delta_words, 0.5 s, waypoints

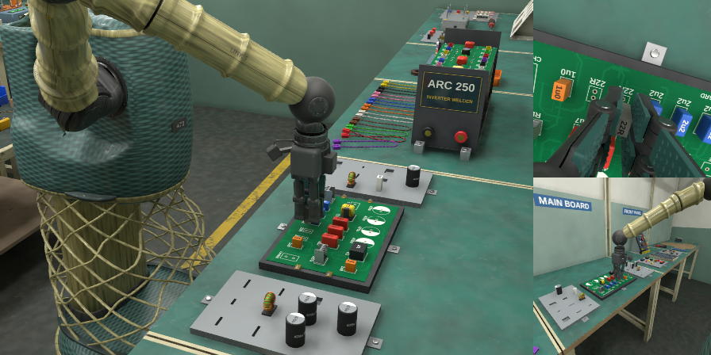R 83 586 1076, 1 100 0, 39 -1 92, 11. Base. Camera 639, 0 43 90, 100 0 0

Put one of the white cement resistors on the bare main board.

R left 1 down 9 near 1 tipaway 0 close 11 B500500500
